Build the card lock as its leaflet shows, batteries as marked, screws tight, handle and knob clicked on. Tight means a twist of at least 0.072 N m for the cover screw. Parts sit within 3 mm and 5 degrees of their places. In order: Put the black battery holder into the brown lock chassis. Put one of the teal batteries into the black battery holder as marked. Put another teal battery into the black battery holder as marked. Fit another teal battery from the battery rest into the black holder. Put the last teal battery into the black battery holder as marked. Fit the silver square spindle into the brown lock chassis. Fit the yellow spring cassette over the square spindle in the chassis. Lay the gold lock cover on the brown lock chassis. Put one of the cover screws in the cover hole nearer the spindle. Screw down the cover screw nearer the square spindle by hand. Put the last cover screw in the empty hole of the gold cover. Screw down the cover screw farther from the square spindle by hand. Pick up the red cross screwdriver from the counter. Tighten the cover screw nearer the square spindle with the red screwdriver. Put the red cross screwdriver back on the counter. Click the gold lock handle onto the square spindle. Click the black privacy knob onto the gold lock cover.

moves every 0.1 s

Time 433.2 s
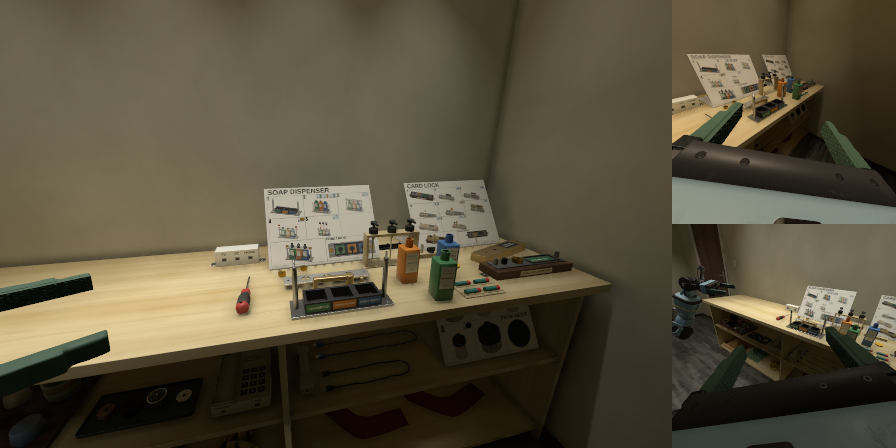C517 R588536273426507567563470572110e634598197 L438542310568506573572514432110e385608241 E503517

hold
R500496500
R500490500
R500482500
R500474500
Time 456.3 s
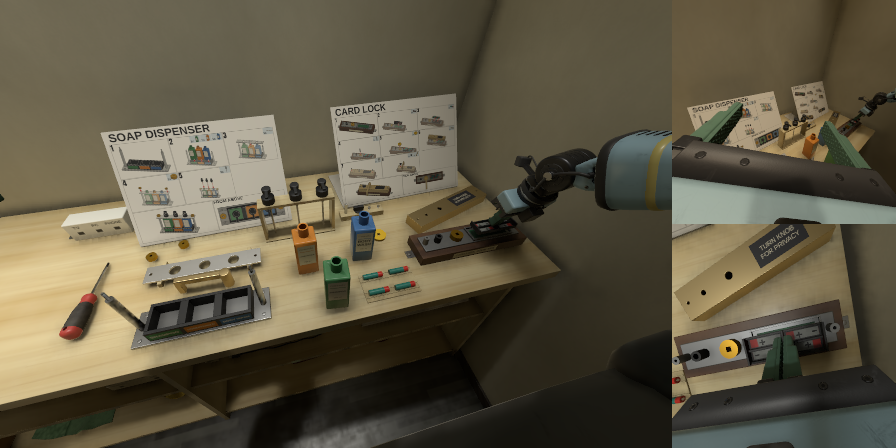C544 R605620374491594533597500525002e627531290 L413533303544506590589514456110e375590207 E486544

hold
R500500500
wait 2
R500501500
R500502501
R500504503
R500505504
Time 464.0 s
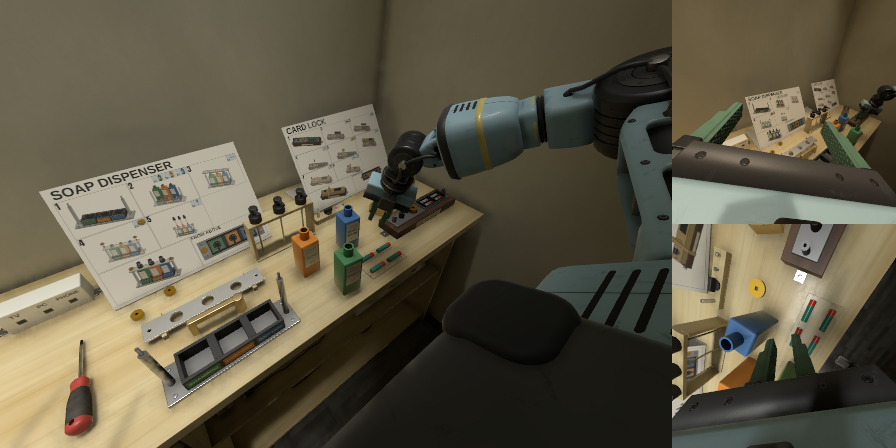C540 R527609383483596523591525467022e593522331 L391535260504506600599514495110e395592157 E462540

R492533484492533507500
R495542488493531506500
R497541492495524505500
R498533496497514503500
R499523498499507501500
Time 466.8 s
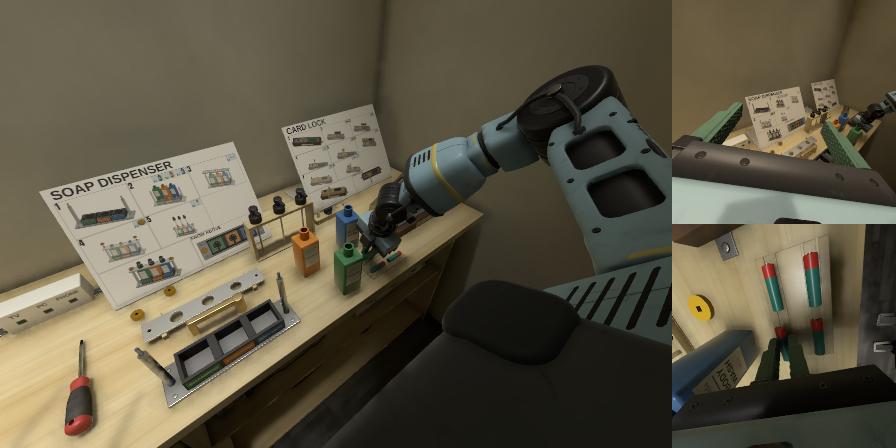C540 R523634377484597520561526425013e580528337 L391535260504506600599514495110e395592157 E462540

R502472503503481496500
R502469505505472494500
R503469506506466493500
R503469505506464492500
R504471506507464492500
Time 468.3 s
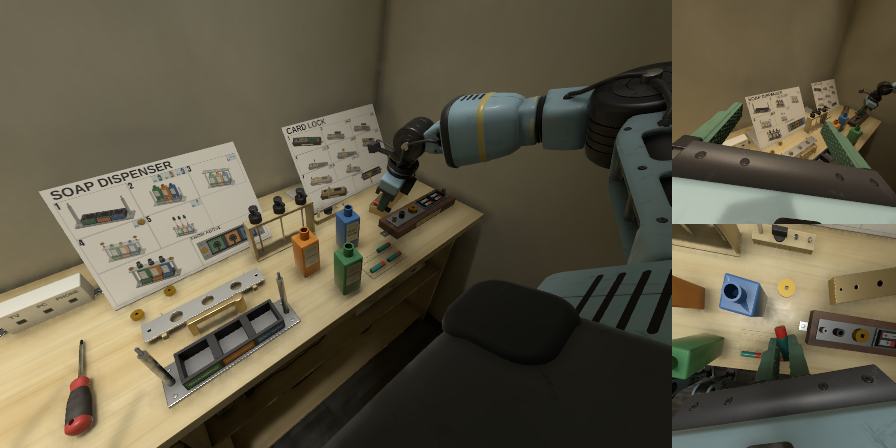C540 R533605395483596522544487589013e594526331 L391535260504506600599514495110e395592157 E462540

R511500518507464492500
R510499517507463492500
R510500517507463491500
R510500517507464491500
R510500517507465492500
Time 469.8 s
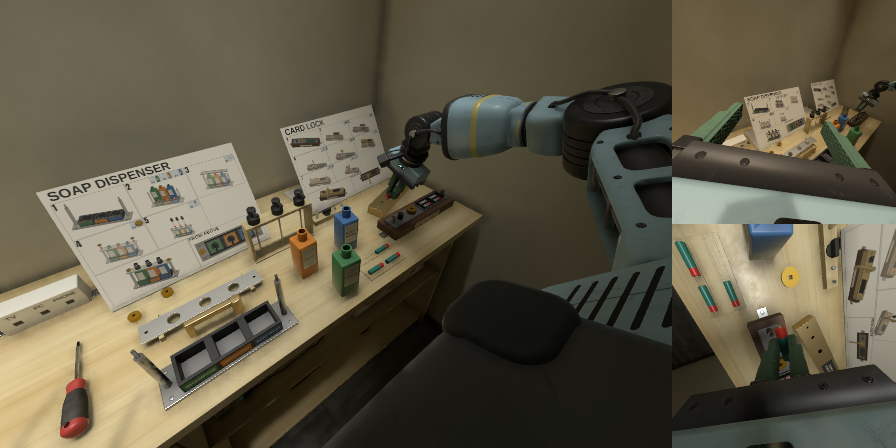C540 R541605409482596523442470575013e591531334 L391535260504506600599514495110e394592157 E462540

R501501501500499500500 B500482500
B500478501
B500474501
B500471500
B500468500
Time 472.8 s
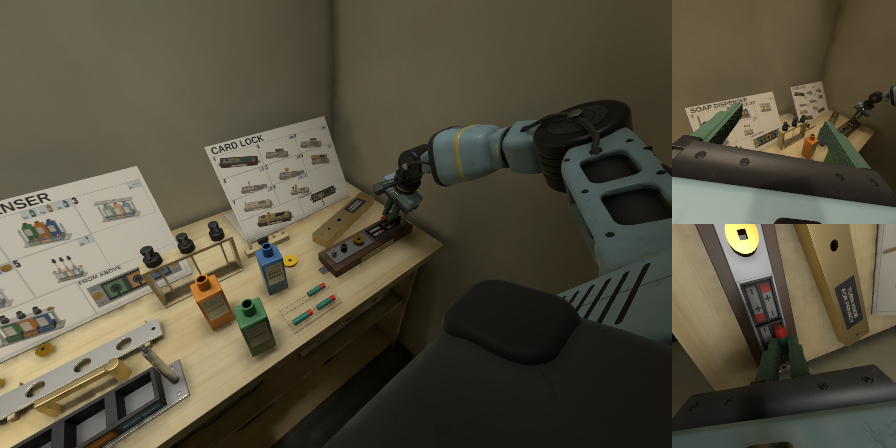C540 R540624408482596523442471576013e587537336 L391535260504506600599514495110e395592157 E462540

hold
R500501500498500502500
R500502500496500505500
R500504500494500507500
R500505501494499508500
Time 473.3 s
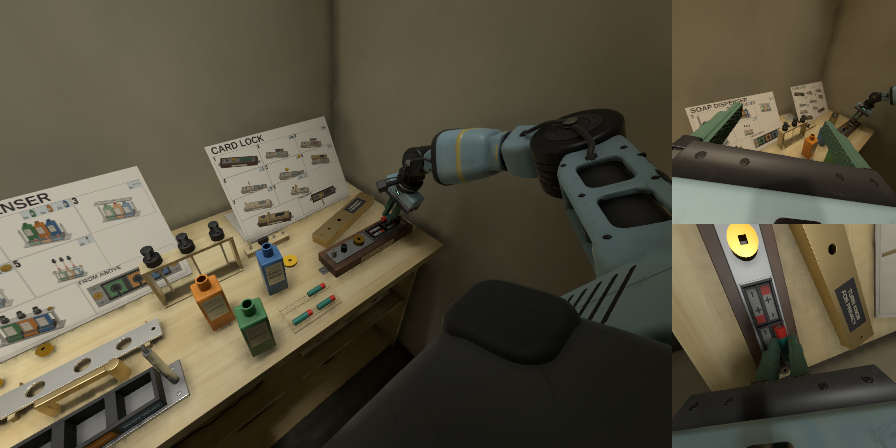C540 R540625408474595517444471578013e587540336 L391535260504506600599514495110e395592157 E462540

R500506501496499506500
R501506501499500501500
R501505501503500497500
R501504501505500494500
R501503500506500493500
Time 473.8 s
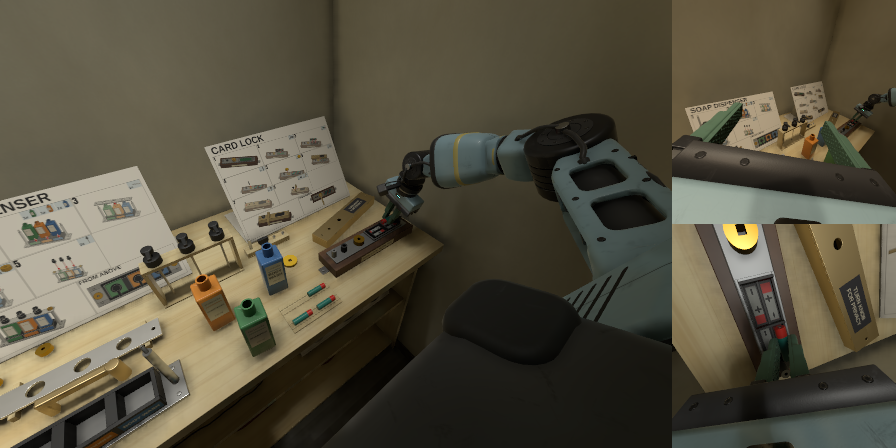C540 R541628408477595519442471576013e586542337 L391535260504506600599514495110e395592157 E462540

R500502500505500493500
R500501500
R500501500501500499500
hold
hold
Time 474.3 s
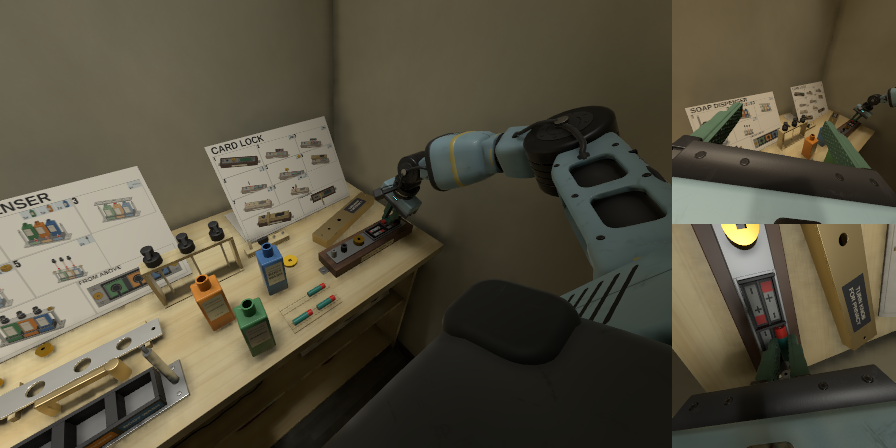C540 R541628408482596523441471575013e585539337 L391535260504506600599514495110e395592157 E462540

R501501500499500500506
hold
hold
R500501500
R500500500
R501495499
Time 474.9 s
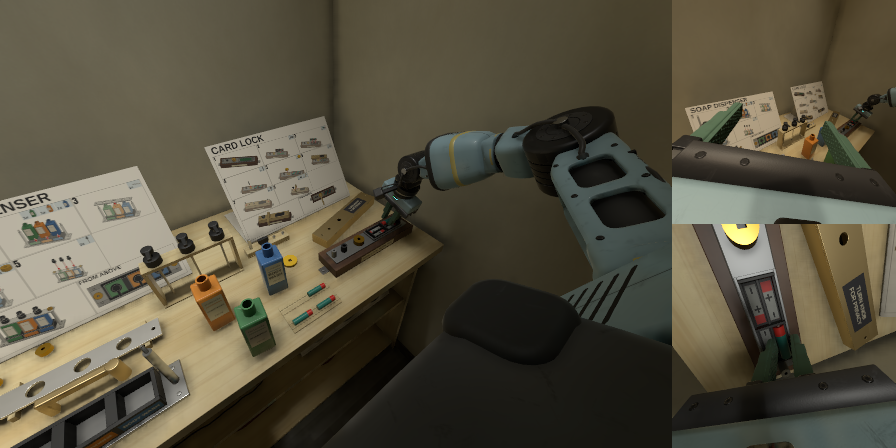C540 R541628408482596522441471575019e585540337 L391535260504506600599514495110e395592157 E462540

R502488497
R503479496
R503473496
R502469498e513490493
R500469499
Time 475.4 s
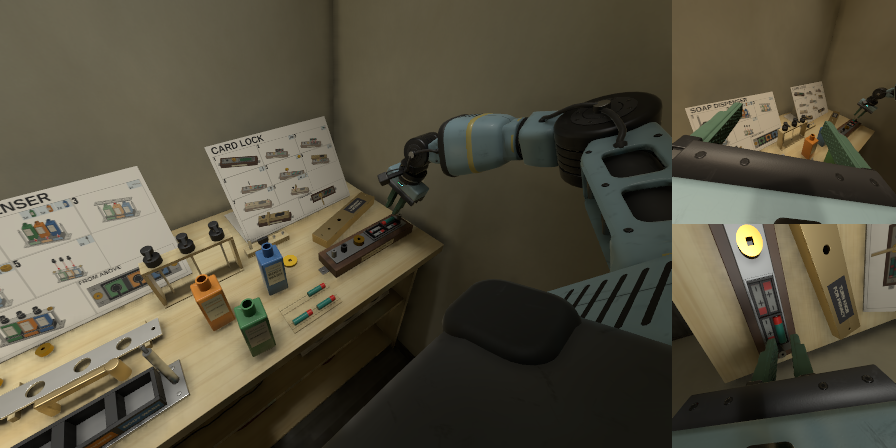C540 R542614407481596522441471575019e591534334 L391535260504506600599514495110e395592157 E462540

R499480500
hold
R500500500
hold
hold
B504504493
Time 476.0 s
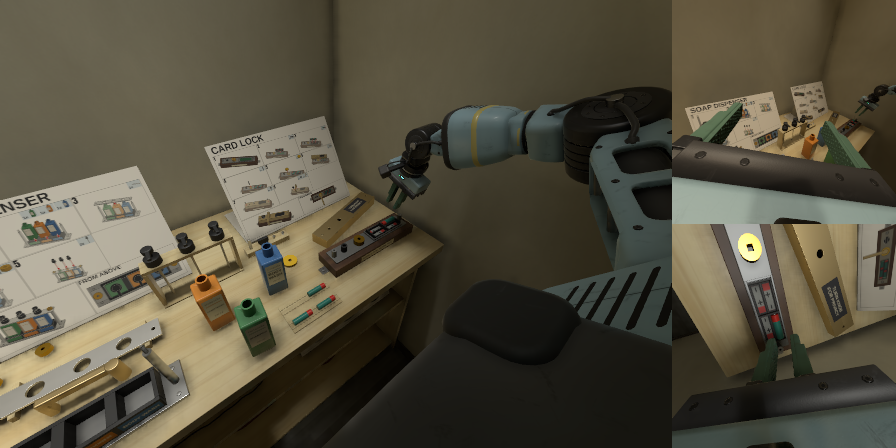C540 R542611407482596522441471575019e592533334 L391535260504506600599514495110e395592157 E462540

B510512482
B516520471
B521525465
B523527462
B521525464
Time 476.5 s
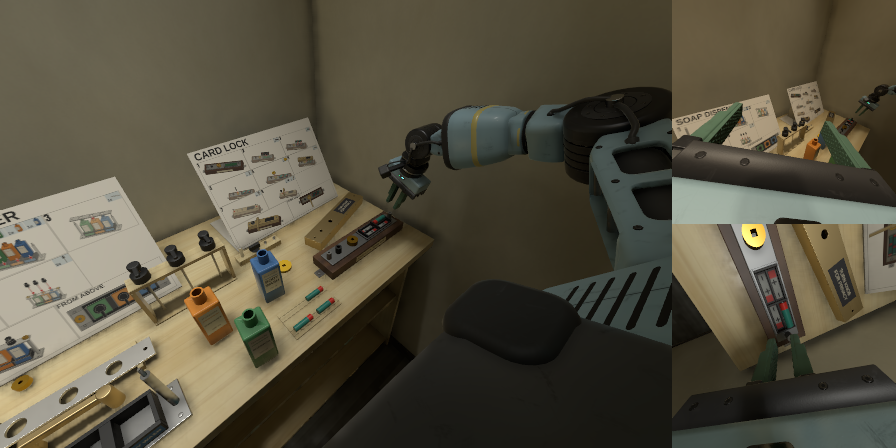C540 R542611407482596522441471575019e592533333 L391535260504506600599514495110e392592159 E462540

B517521471
B511514481
hold
hold
hold
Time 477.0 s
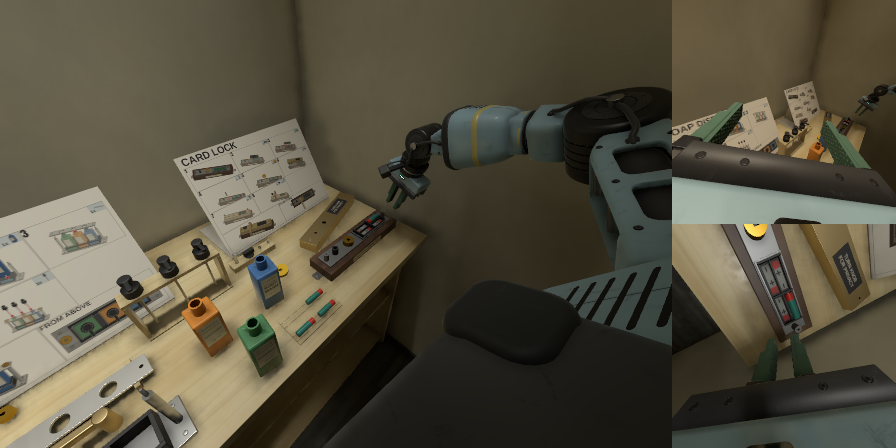C540 R542611407482596522441471575019e593533334 L391535260504506600599514495110e395592157 E462540

hold
hold
hold
hold
hold
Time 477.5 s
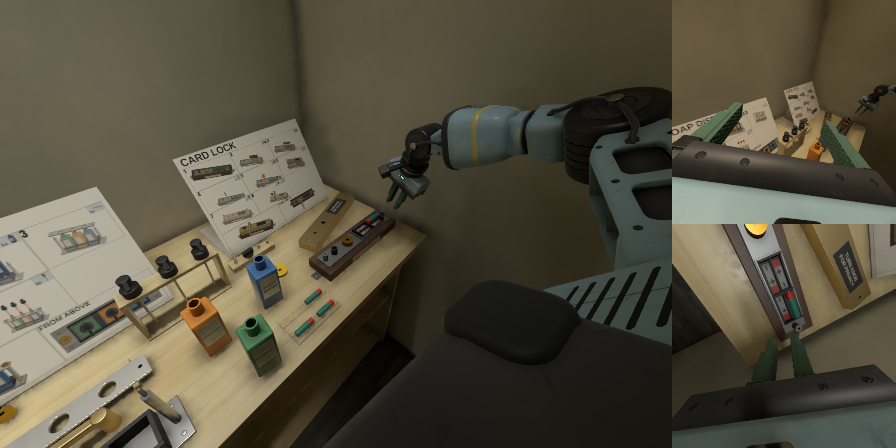C540 R542611407482596522441471575019e592533334 L391535260504506600599514495110e395592157 E462540

E511503
E536509
E567517
E591522
E596523
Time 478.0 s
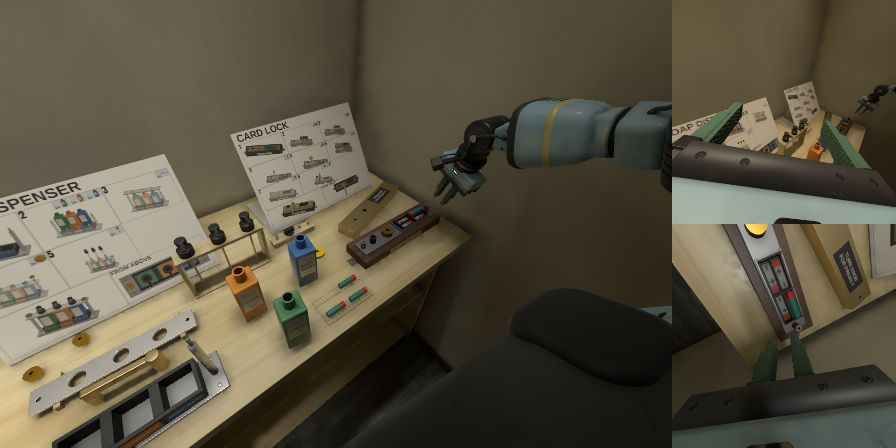C543 R583610393487596526460471587019e614531310 L402534286527506596595514472110e381590185 E476543

E579519
E548512
hold
hold
hold
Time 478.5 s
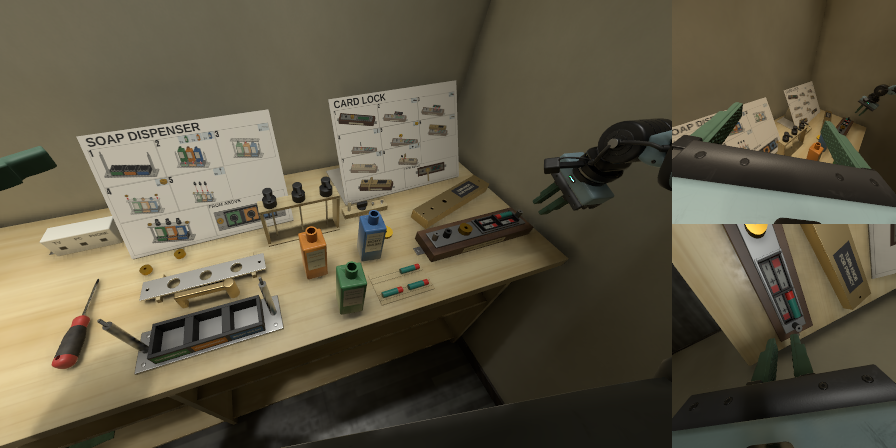C547 R625608366495596528485471595019e633530278 L421532312553506585584514447110e374589221 E492547

hold
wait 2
R493500498500500500503
R485500495500499500500
R472500491500498500500
R461500487499498500500
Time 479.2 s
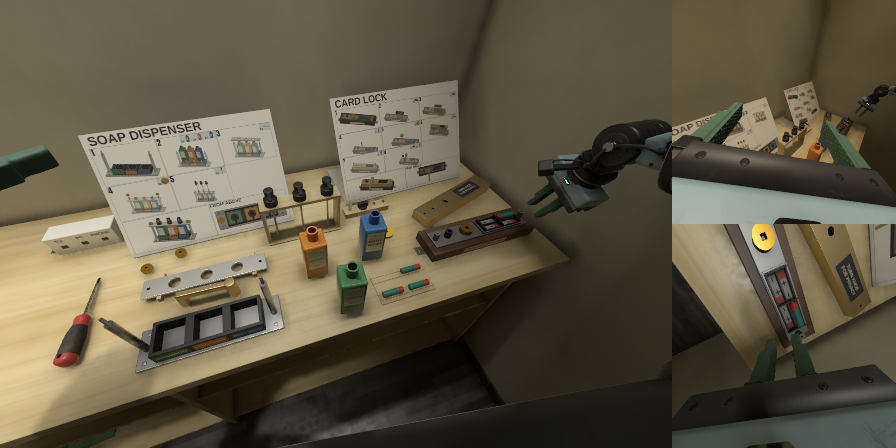C547 R618608363495596528484471594022e633528276 L421532312553506585584514447110e374589221 E492547

R453500485499497500500
R452500484500497500500
R451500483500497500500e494490504
R451500483499497500500e491491508
R452500484499497500500e488491511
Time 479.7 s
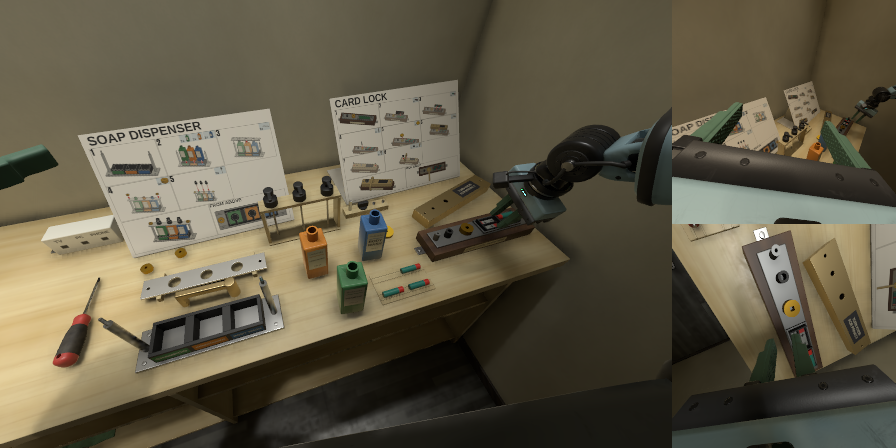C547 R592608354494596527479472594022e630522278 L421532312553506585584514447110e374589221 E492547

R451500484499497500500e485491514
R452504484499497500500
R452507485500497500500
R455515485499497500500
R458521486
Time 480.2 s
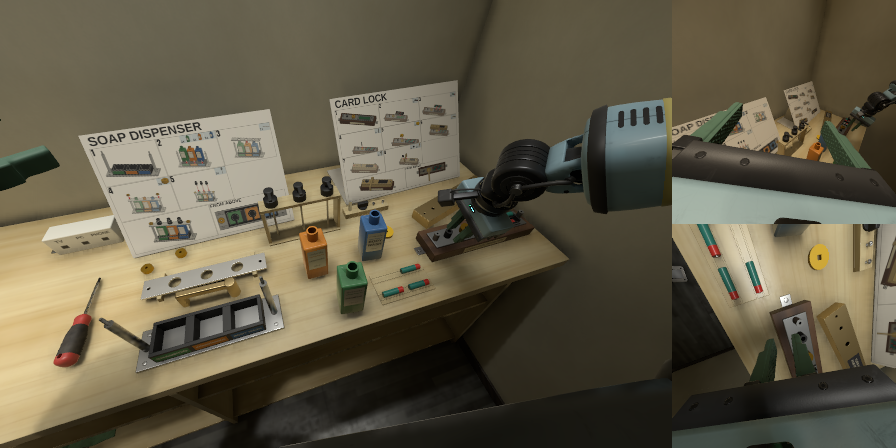C547 R566612345493596525474474593022e619518288 L421533312553506585584514447110e374589221 E492547

R459525486500498500500e476512523
R460526486500497500500e480519521
R470527490e482519518
R481525494500498501500
R491520497
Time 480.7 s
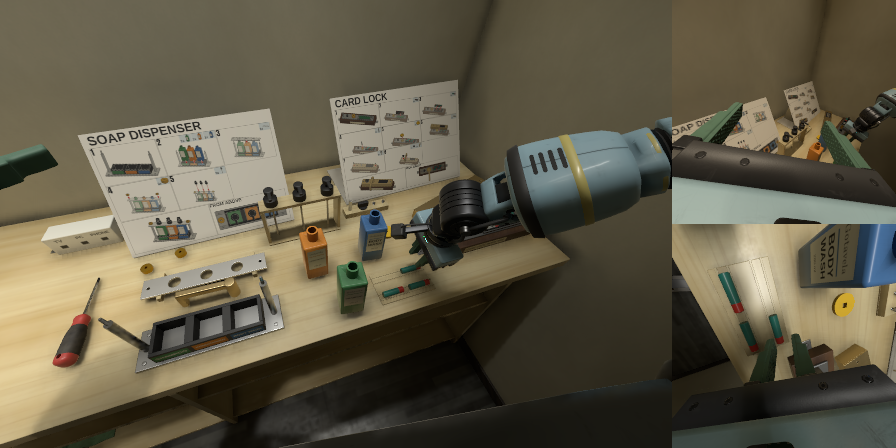C547 R548625339492597525470474592022e607525299 L421532312553506585584514447110e374589221 E492547

R498512500
R500506500
hold
hold
hold
R501506499
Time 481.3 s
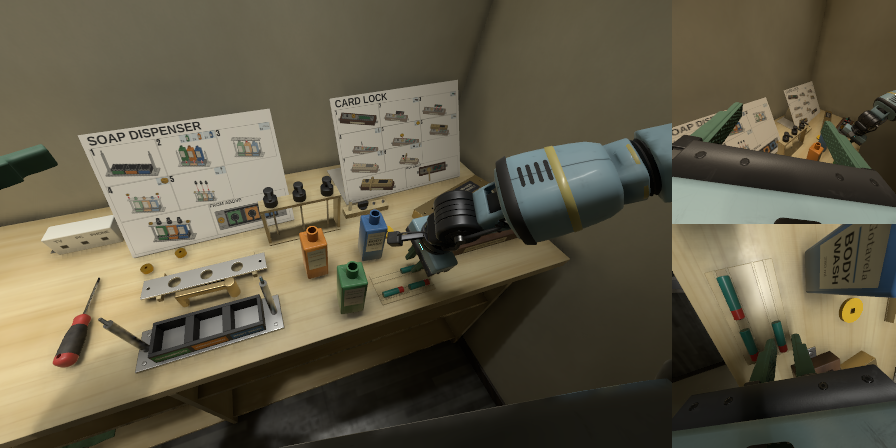C547 R547629338492597525470474592022e606527300 L421532312553506585584514447110e374589221 E492547

R501511498500500499500
R500513500
R499511502500500500497
R500507501
R500502500500500500497
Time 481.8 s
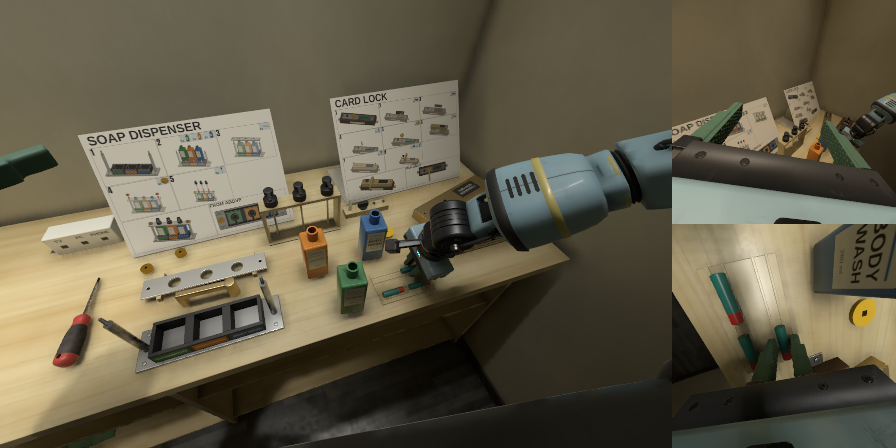C547 R547635338492597524470474592019e604530301 L421532312553506585584514447110e374589221 E492547

hold
R500500500500500500497
hold
R500500500500500500497
hold
R500499500500500500497
R500494500
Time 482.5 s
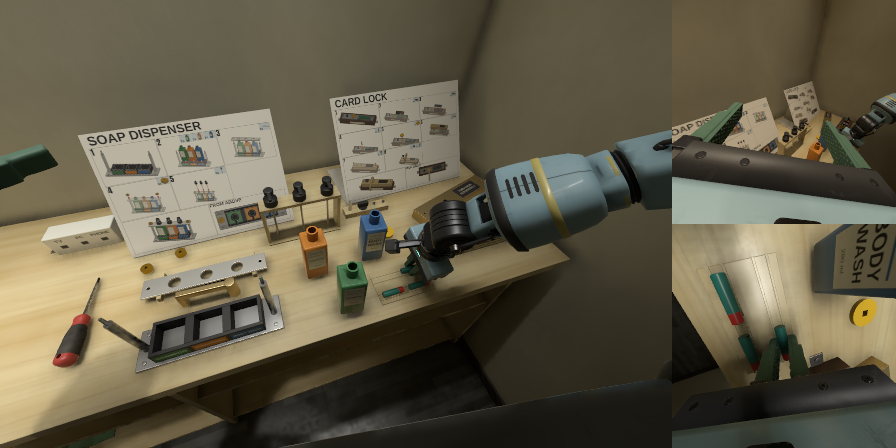C547 R547635338492597524470474592013e604530301 L421532312553506585584514447110e374589221 E492547

R501489501500501500500
R504483502500506502500
R508479505499514504500
R514479509498524506500
R519481511498532508500
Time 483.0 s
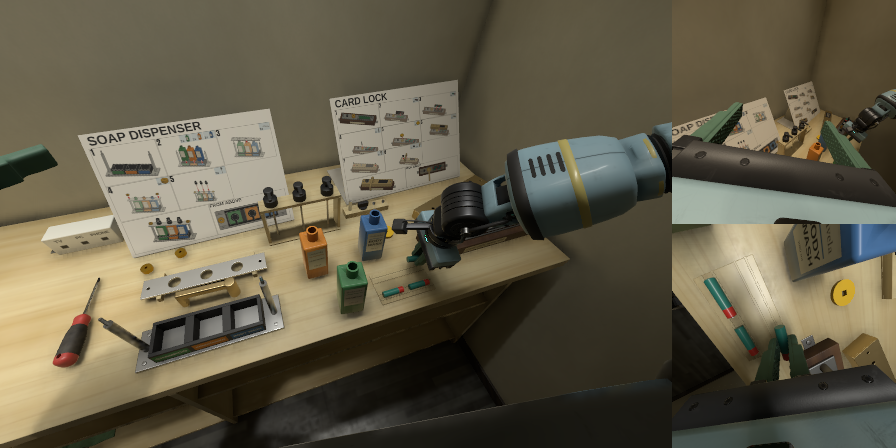C547 R551626341492597525492475596013e609526298 L421532312553506585584514447110e374589221 E492547

R522481513498535510500
R523482513497536510500e520501486
R522484513497536509500e517503488
R522486513498536509500e514501489
R522490514498536509500
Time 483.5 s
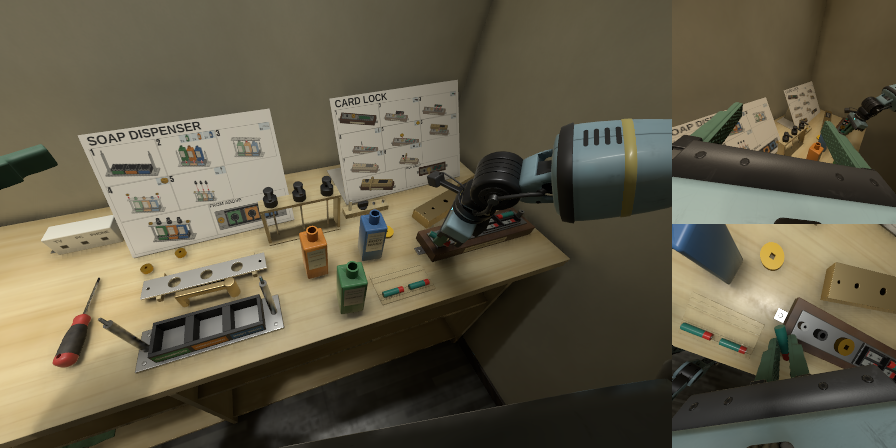C547 R563616348492596526559484579013e619526290 L421532312553506585584514447110e374589221 E492547

R523494514498536510500
R524497514498536510500
R524499514497536510500
R524500514497536510500
R524500514498536510500e506506496
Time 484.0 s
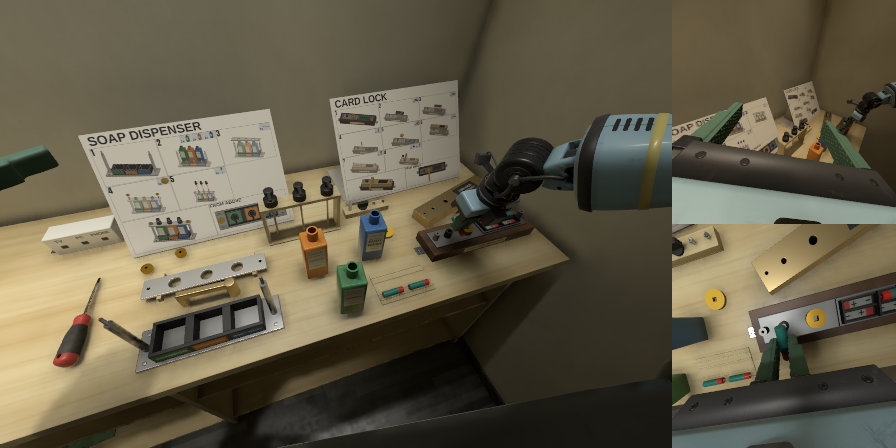C547 R576615356491596526597503522013e623527287 L421532312553506585584514447110e374589221 E492547

R524500514498536510500e506508497
R524500514497536510500
R524500513497536510500
R524500514498536510500
R524500514498536510500
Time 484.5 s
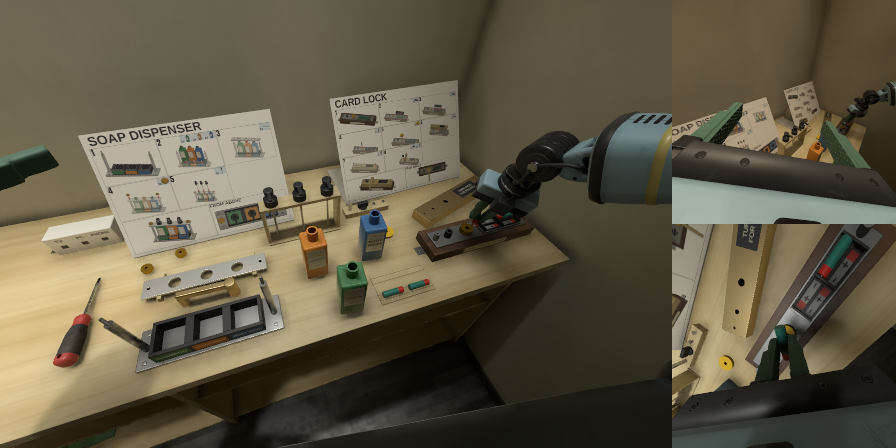C547 R589615364491596527586521454013e625530286 L421532312553506585584514447110e374589221 E492547

R524500514497536510500
R524500514497536510500e499507502
R522501513498534509500
R518507510498526507500
R511512507499517505500
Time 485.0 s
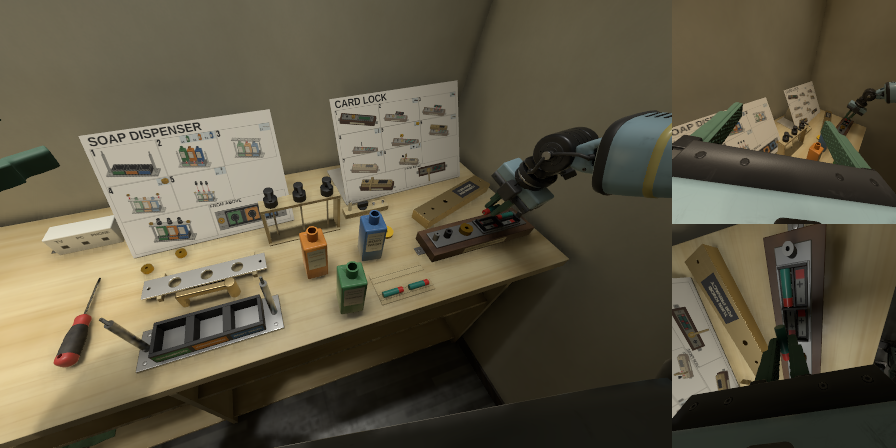C547 R601616371491596528538529412013e624533287 L421533312553506585584514447110e374589221 E492547

R506514503500509502500
R502512501
R500507500500500500500
hold
hold
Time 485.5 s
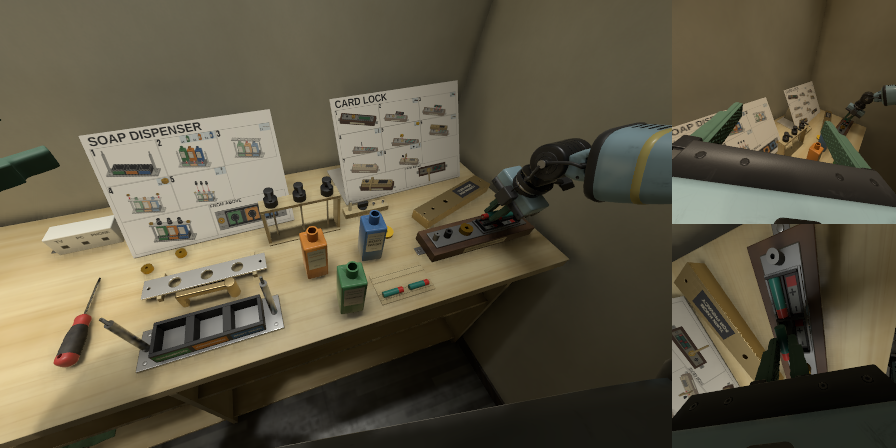C547 R603621372491596528530529409013e623535289 L421533312553506585584514447110e374589221 E492547

R499500500499500503500
R499501500498500507500
R499503499497500509500
R499505499497500510500
R500505500498500507500
